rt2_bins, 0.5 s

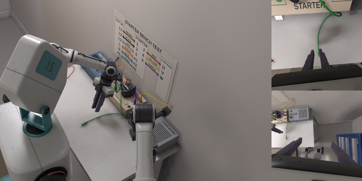R 385 -217 404, 22 17 -96, -13 -97 -20, 128. L 447 311 75, -35 -6 -94, 15 -99 0, 22. Base. Camera -58 -731 1309, 43 59 -68, 85 -51 10

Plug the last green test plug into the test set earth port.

0 128 128 128 128 128 128 0 112 121 113 125 153 141 211 128 128 128
